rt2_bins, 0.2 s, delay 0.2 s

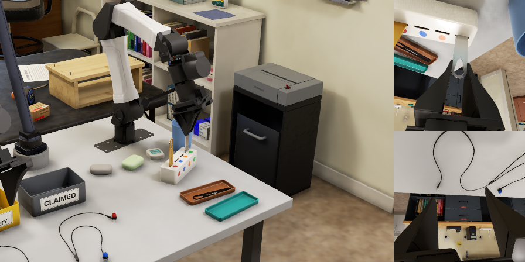R 325 -296 919, 52 2 -85, -20 98 -10, 75. L 310 322 914, 38 15 -91, -35 94 1, 21. Camera 1494 -913 1694, -62 67 -42, 72 69 4

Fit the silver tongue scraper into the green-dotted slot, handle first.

0 128 128 128 128 128 128 0 128 128 128 128 128 128 133
